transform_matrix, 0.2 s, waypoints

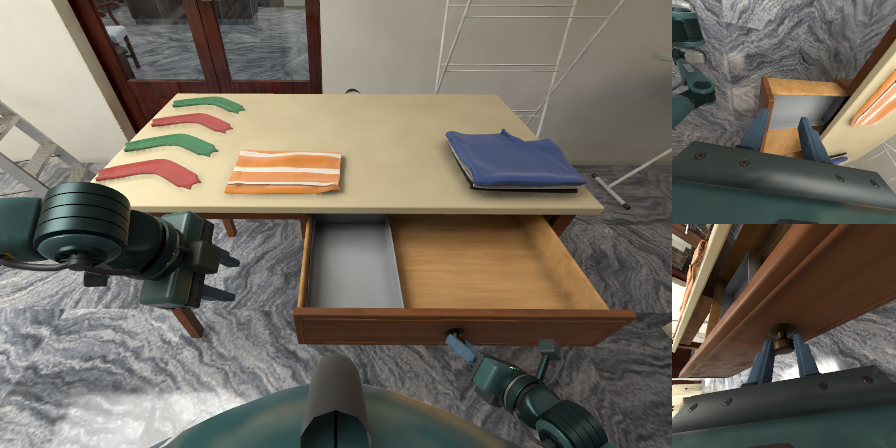R 364 -245 56, 79 33 -51, -1 -83 -56, 27. L 373 164 266, 34 -30 -89, 94 0 35, 42. Base. Head 0 45. Camera 112 0 643, 71 0 -70, 0 -100 0
right matrix: 0.607 -0.011 0.794 0.364 -0.450 -0.829 0.333 -0.245 0.655 -0.559 -0.508 0.056; gripper: 0.027
left matrix: 0.100 0.936 0.336 0.373 0.955 0.004 -0.296 0.164 -0.279 0.351 -0.894 0.266; gripper: 0.042
base: 0.000 0.000 0.000
head: -0.001 0.780

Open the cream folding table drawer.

right matrix: 0.598 -0.011 0.801 0.358 -0.455 -0.828 0.328 -0.248 0.660 -0.561 -0.500 0.060; gripper: 0.000
left matrix: 0.100 0.936 0.337 0.373 0.955 0.004 -0.296 0.164 -0.278 0.351 -0.894 0.267
head: -0.001 0.779
